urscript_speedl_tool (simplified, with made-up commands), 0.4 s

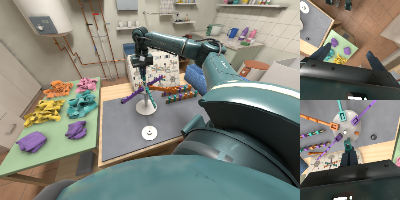R -41 313 525, 0 100 0, -95 0 -31, 4. L -409 38 31, 0 100 0, -74 0 -67, 110. Base. Head -42 44. Camera 544, 0 69 72, 100 0 0

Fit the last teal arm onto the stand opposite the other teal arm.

right: speedl(in_tool([-0.003, 0.005, 0.007, 0.00, 0.00, 0.00]), a=5)
right: rq_move(255)
left: speedl(in_tool([0.000, 0.000, 0.000, 0.00, 0.00, 0.00]), a=5)
left: rq_move(0)
set_base([0.000, 0.000, 0.000])
set_head([0.00, 0.00])
